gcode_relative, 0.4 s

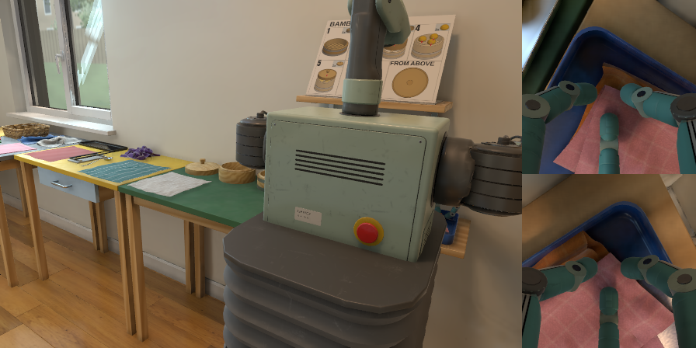R 679 -115 37, 31 -12 -94, -84 -50 -21, 24, tips 0 -20 146, 17 10 147, -17 10 147. L 677 108 33, 31 12 -94, 84 -50 21, 25, tips 0 20 147, 18 -10 146, -18 -10 147. Base. Camera -596 -187 484, 82 50 -28, 53 -85 3

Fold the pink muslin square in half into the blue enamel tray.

T1 G91 G1 X-9.0 Y3.4 Z27.3 A0.0 B0.0 C0.0 S23.9
T2 G91 G1 X-9.7 Y-3.7 Z28.1
